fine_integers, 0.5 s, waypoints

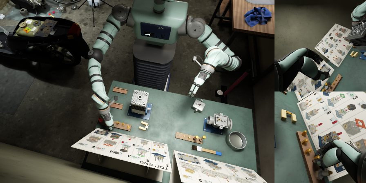R 709 -125 35, 0 0 -100, 87 50 0, 6, tips 13 30 104, 20 48 106, 5 48 105. L 508 259 242, 41 -13 -90, -86 26 -43, 37, tips 12 -14 105, 17 -64 105, 4 -64 106. Base. Camera 933 93 969, -45 -12 -89, -24 97 -1
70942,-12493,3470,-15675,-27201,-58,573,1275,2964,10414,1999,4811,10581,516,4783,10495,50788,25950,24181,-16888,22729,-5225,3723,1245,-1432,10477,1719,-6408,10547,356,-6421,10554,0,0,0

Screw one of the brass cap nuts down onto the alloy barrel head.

70155,-11430,8147,-14305,-27942,-15,0,1367,3561,10214,1908,4324,10376,498,4559,10371,50781,25942,24184,-16886,22729,-5213,3709,1228,-1429,10479,1716,-6417,10545,358,-6428,10550,2,2,-1
